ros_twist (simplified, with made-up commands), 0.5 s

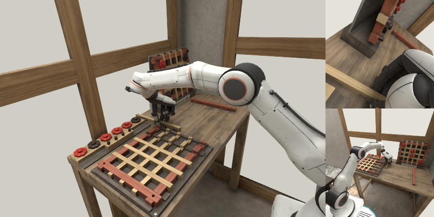R 745 -233 25, 0 1 -100, -13 -99 -1, 12, tips 22 49 176, 34 81 178, 9 83 178, -14 57 89, -30 56 80. Base. Camera 250 480 524, 50 -75 -44, -84 -53 -6

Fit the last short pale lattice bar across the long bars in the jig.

twist: {linear: {x: -0.001, y: -0.001, z: 0.021}, angular: {x: 0.00, y: 0.00, z: 0.00}}
gripper: {position: 0.000}
thumb: {thumb_x: 0.000, thumb_y: 0.000, thumb_z: 0.000}
index: {index_x: 0.000, index_y: 0.000, index_z: 0.000}
middle: {middle_x: 0.000, middle_y: -0.002, middle_z: -0.002}
ring: {ring_x: 0.000, ring_y: 0.003, ring_z: -0.011}
little: {little_x: -0.002, little_y: 0.003, little_z: -0.008}
cmd_vel: {linear: {x: 0.000, y: 0.000}, angular: {z: 0.000}}
